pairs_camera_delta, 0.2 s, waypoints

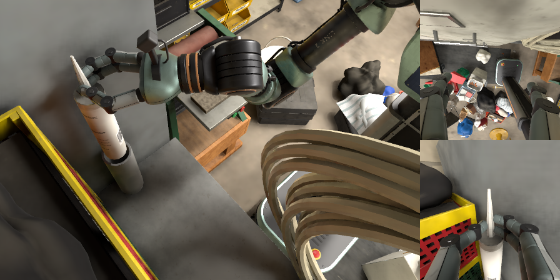R -189 -88 482, -99 8 10, -3 -90 44, 7, tips 0 -12 145, 12 12 146, -12 13 146. L 534 302 402, -5 46 89, -67 -67 31, 126, tips 0 75 145, 12 -74 147, -12 -74 147. Camera 1675, 6 -46 -89

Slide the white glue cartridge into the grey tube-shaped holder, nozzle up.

R: position x=-2 y=+0 z=+3 rotation rx=+0.0 ry=-0.1 rz=-0.1 grip=-7 thumb thumb_x=+0 thumb_y=+23 thumb_z=-12 index index_x=+0 index_y=-18 index_z=-9 middle middle_x=+0 middle_y=-20 middle_z=-9 | L: position x=+0 y=+0 z=+0
